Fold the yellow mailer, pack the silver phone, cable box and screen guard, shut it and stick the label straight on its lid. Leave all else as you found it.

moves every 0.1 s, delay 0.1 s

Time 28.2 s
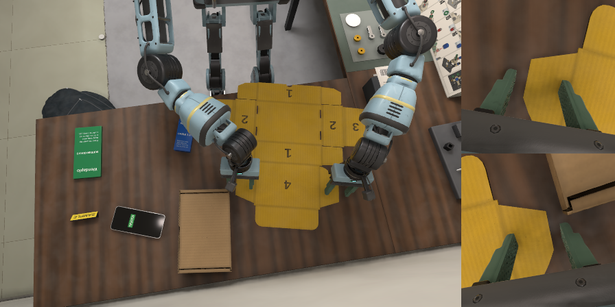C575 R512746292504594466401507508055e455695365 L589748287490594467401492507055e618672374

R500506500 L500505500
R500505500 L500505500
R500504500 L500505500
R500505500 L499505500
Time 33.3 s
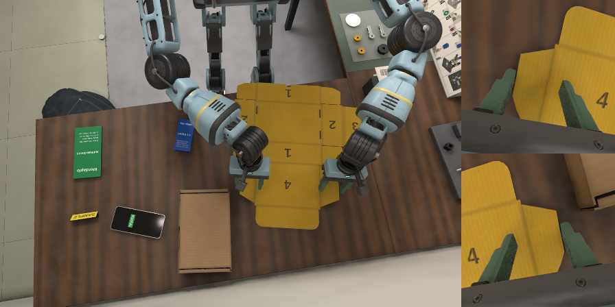C575 R519738291503594465400506507057e462691363 L582740288491593465400493506056e619668374

R504504501 L497505500
R496512501 L504512499
R492518502 L507517499
R493519502 L507519499
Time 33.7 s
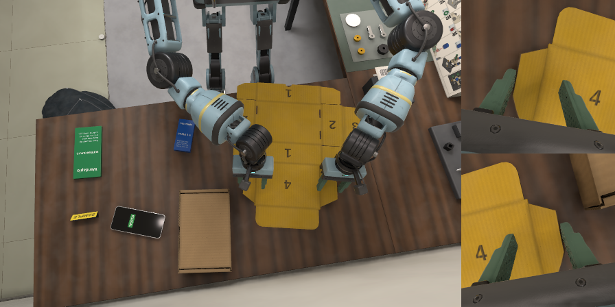C575 R519737291503593465400506507056e462691363 L581739289491593465400493506056e619668374

R493515502 L507516499
R493507502500500498490 L507511499
R494491505 L508506499
R496477509500500499479 L509505499e501499501
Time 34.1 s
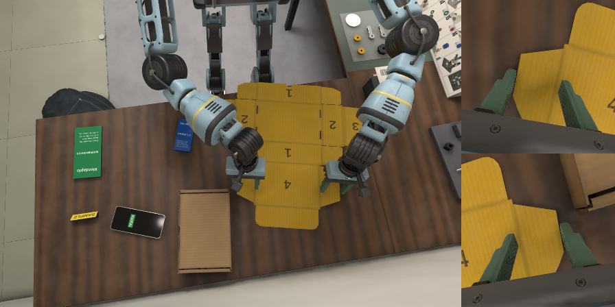C575 R515743291505593465401508507055e458694365 L585745288490593466401492507055e620672375

R504473520501500498500
R512477531501500497469e489503502 L501501500
R522488540501500496500e494510506
R528496546501500495471e500515509
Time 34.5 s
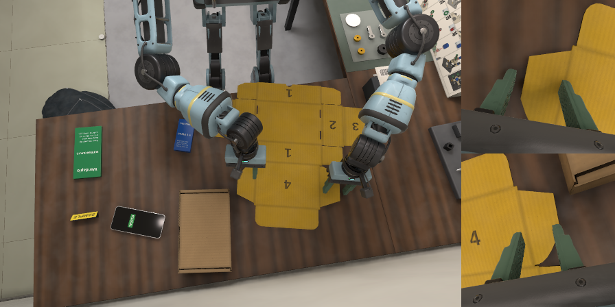C575 R517733300508593465401511507030e452695365 L587747288489593466401491507055e620672375

R531500549501500495500
R531500548501500495500
R531501548501500495500
R529503547501500495500
